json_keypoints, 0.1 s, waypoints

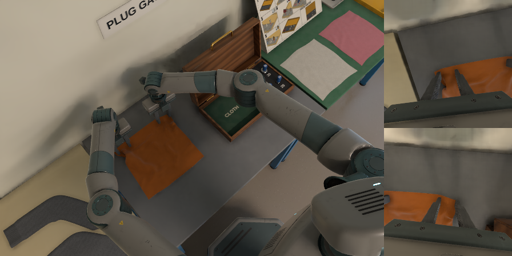R 768 -76 14, 0 0 -100, -12 -99 0, 44. L 776 141 14, -1 -1 -100, -8 -100 1, 44. Base. Camera 200 233 1176, 34 -28 -90, -68 -73 -3
{"right": {"points": [767.8, -76.7, 133.7, 771.4, -44.5, 13.8, 763.9, -108.3, 13.6]}, "left": {"points": [776.7, 142.0, 133.8, 773.6, 109.1, 14.1, 778.4, 172.6, 13.5]}, "base": [0.0, 0.0, 0.000]}

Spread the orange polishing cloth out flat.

{"right": {"points": [767.7, -82.7, 135.8, 771.2, -50.4, 15.9, 763.7, -114.3, 15.7]}, "left": {"points": [777.7, 149.1, 133.7, 774.2, 116.4, 13.9, 778.7, 180.3, 13.5]}, "base": [0.2, 0.2, 0.000]}
